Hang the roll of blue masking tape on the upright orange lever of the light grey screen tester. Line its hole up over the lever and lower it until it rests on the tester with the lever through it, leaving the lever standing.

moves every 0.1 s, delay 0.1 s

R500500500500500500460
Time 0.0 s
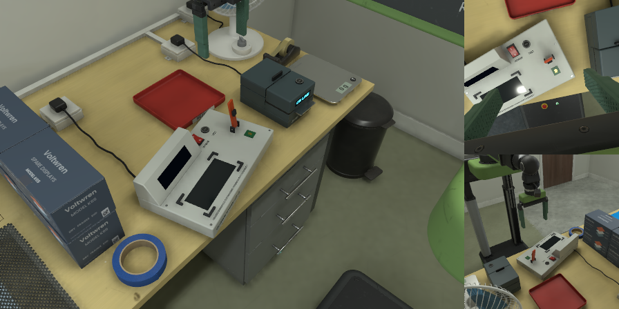C548 R497621438500600500568500574110e514554420

R496500490500503500460
R491500475500509500460
R484500458500515500466
R480500445500520500500
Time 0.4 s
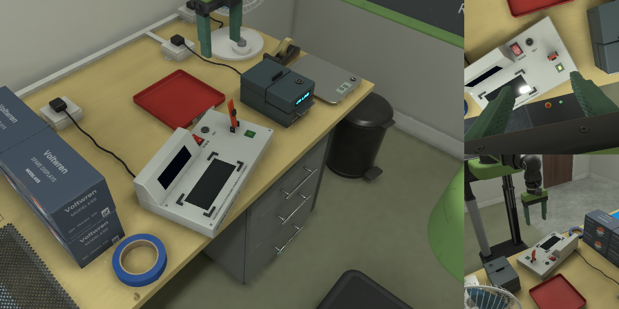C548 R495621433500600500572500570068e513554417

R477500438500523500500
R476500434500524500500
R476500434499524500500
R476500434499524500500
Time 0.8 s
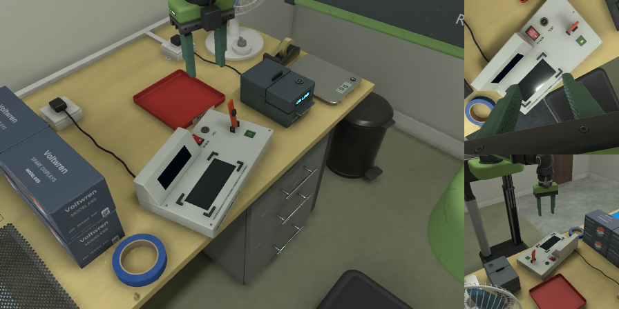C548 R487621412500600501588499548056e508554399

R476500434499524501500
R475500433499524501500
R475500433499524501500
R475500433499524500500
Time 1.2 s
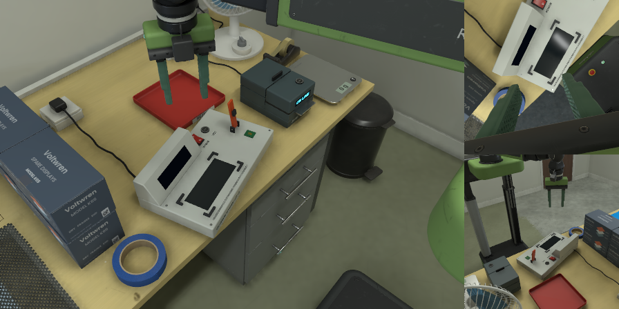C548 R480621392500600501597500525056e502554380

R476500434499525500500
R476500434499525500500
R476500434499524501500
R475500434499524501500
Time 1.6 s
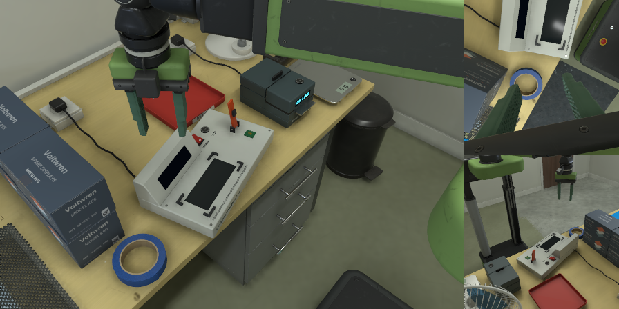C548 R471621366501600501600499492056e495554361

R477500440499522501500
R481500449499518500500
R487500465499513500500
hold
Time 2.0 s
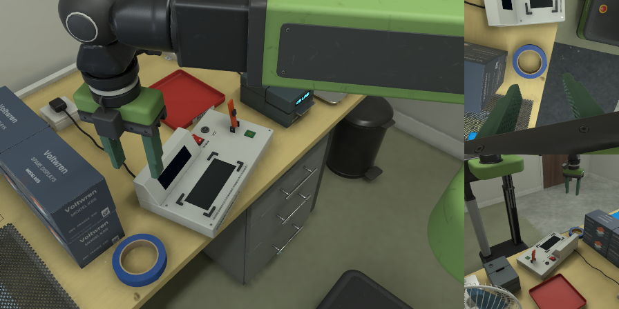C548 R464621347500600501595500468056e489554344

hold
R499500499
hold
hold
hold
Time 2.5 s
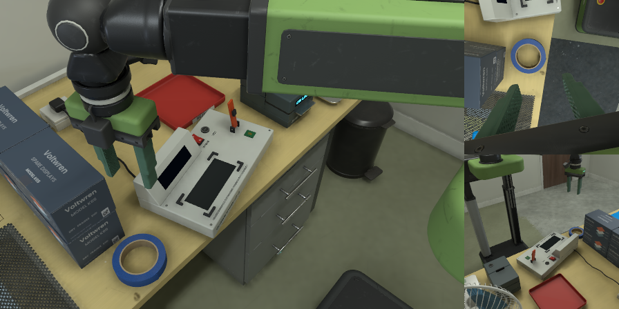C548 R463621344500600500593500464056e487554340

R500503500
R500507500e501507500
R500513500e501513500
R500518500e500518500
R500523500e500523500
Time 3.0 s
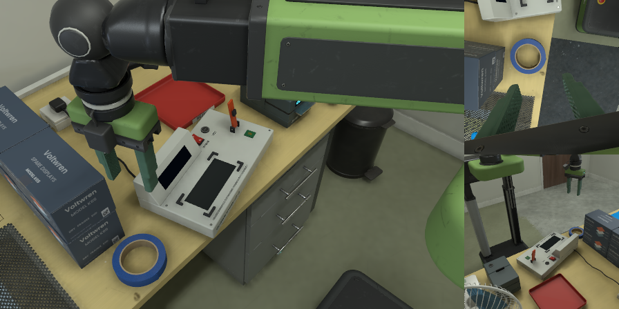C548 R463624344500600500593500464056e487556340

R500528500e500526500
R500533500e500527500
R500535500e500528500
R500535500e500528500
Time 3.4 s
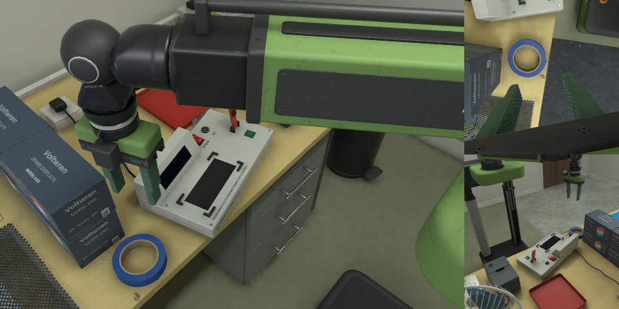C548 R463633344500600500593500464056e487565340

R500535500e500528500
R500534501e500528500
R500535501e500528500
R500535500e500528500
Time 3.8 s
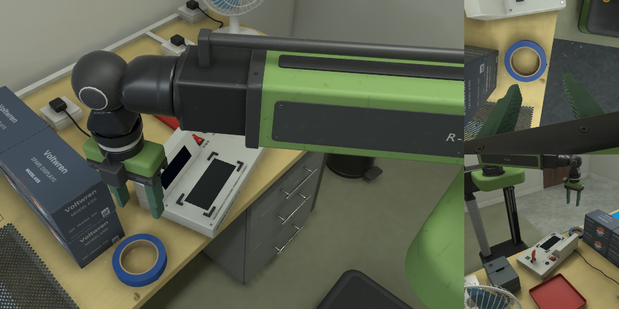C548 R463643344500600500593500464056e487575340

R500535500e500528499
R500535500e500528499
R500535500e500528500
R500535500e500528500
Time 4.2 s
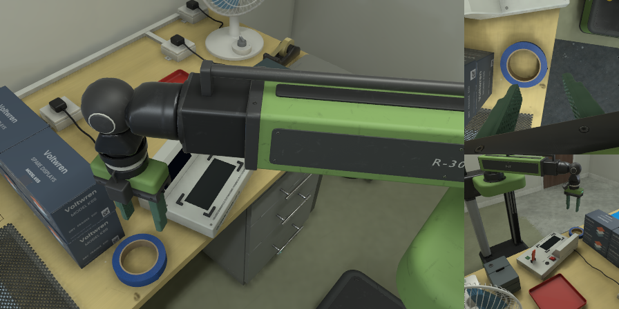C548 R463653344500600500593500464056e487585340

R500535500e500528500
R500534500e500528500
R500535500e500528500
R500535500e500528500
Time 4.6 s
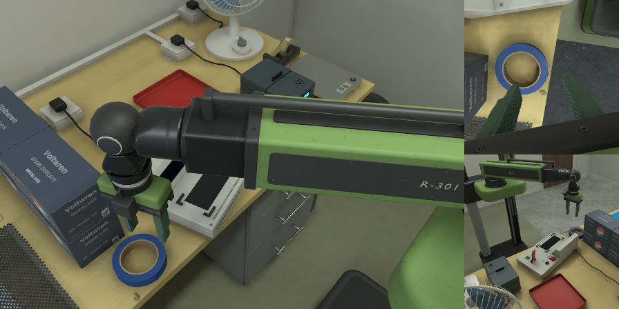C548 R463663344500600500593500464056e487595340

R500535500e500528500
R500534500e500528500
R500534500e500528500
R500534500e500528500
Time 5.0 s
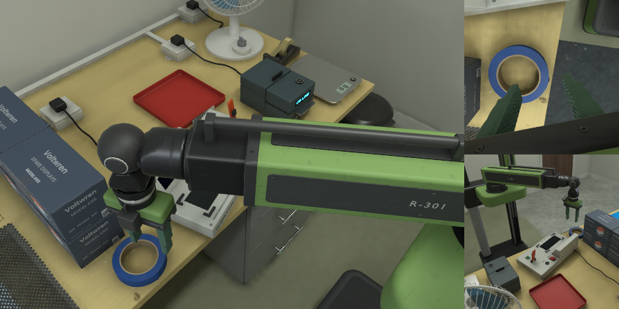C548 R463673344500600500593500464056e487605340

R499534500e500528500
R499531500e500528500
R500527501e500527500
R500521501e501521500
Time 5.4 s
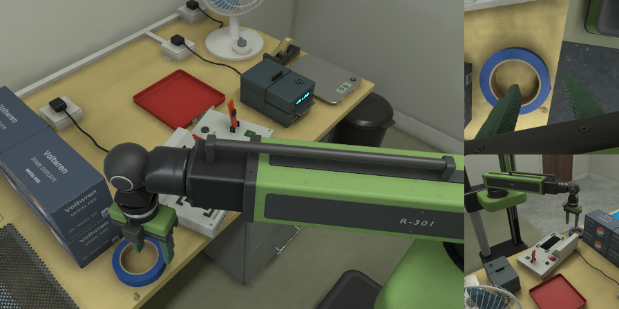C548 R463683344500600500593500464056e487615340

R500513500e501513500
R500505500
hold
hold
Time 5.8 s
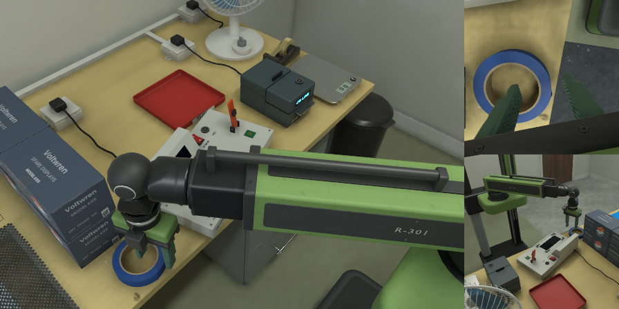C548 R463688344500600500593500464056e487621340

hold
R500503500e500503499
R500510500e500511499
R500519500e500519499
R500524500e500525500
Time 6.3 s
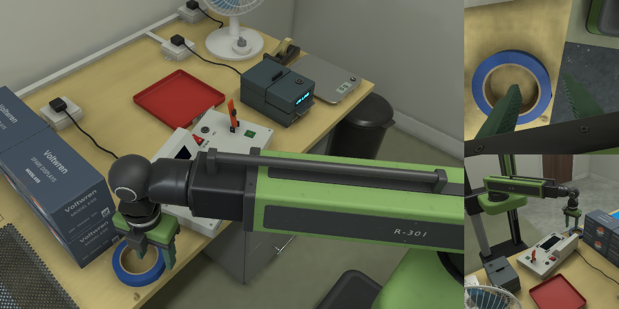C548 R463689344500600500593500464056e487622340

R500523500e500523500
R500516500e500516500
hold
hold
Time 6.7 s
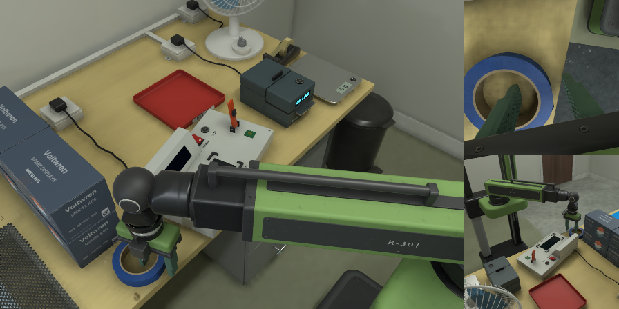C548 R463696344500600500593500464056e487629340

hold
R500499499500500500480
R501500498500500500460
R501500498500500500460
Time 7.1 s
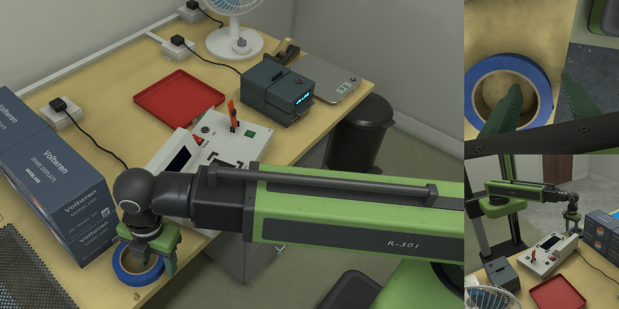C548 R463697343500600500593500464046e487630340

R501500499500500500461
hold
hold
hold
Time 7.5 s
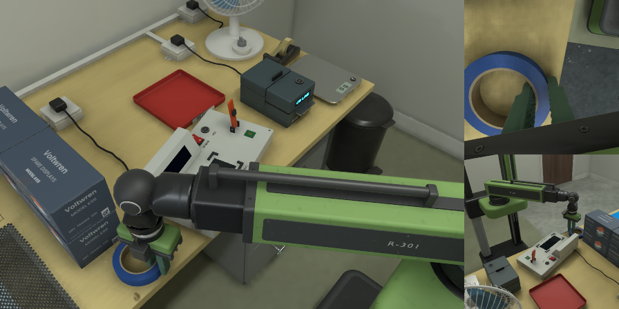C548 R463697343500600500593500464018e488630340

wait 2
R500498500
R500494500e500494500
R500487500e500487500
R500479500e500480500
R500472500e500475500
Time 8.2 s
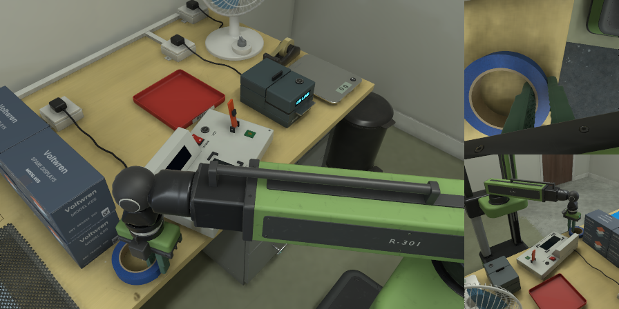C548 R463694343500600500593500464018e488628340

R500465500e500472500
R500465500e500472500
R500465500e500472500
R500465500e500472500
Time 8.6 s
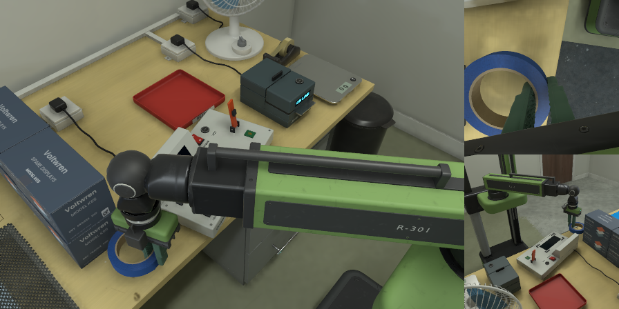C548 R463684343500600500593500464018e488619340

R500465500e500472500
R500464500e500472500
R500466500e500472500
R500465500e500472500
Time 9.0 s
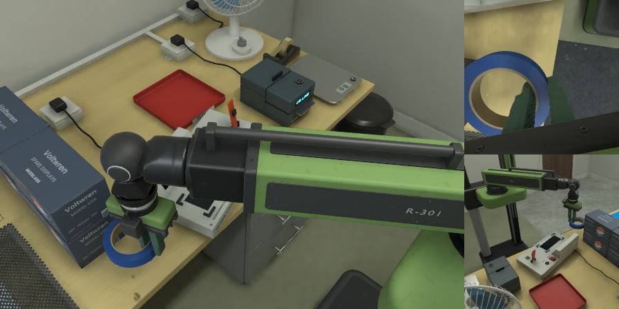C548 R463674343500600500593500464018e488609340

R499465500e500472500
R499465501e500472500
R500466501e500472500
R500470500e501472500
